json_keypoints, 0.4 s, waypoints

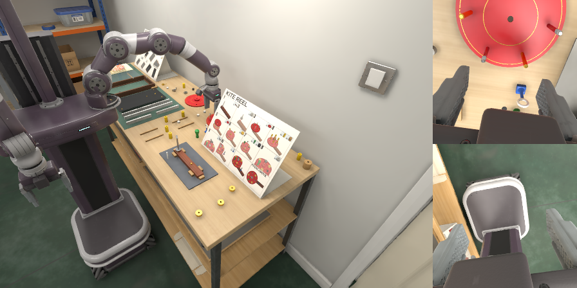R 334 -104 105, 0 0 -100, 0 -100 0, 94. L 191 668 98, 0 -1 -100, 100 -2 0, 82. Base. Camera 1078 43 755, -62 46 -64, 59 81 0
{"right": {"points": [334.0, -103.4, 224.8, 333.8, -46.6, 104.7, 333.8, -160.6, 104.9]}, "left": {"points": [190.9, 669.4, 218.3, 241.9, 667.1, 98.4, 140.3, 669.2, 98.2]}, "base": [0.0, 0.0, 0.000]}

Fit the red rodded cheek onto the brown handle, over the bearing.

{"right": {"points": [334.2, -103.7, 224.6, 334.1, -46.8, 104.6, 334.1, -160.8, 104.7]}, "left": {"points": [187.8, 677.4, 204.5, 239.2, 679.1, 84.7, 137.6, 677.6, 84.2]}, "base": [-0.1, 0.1, 0.000]}
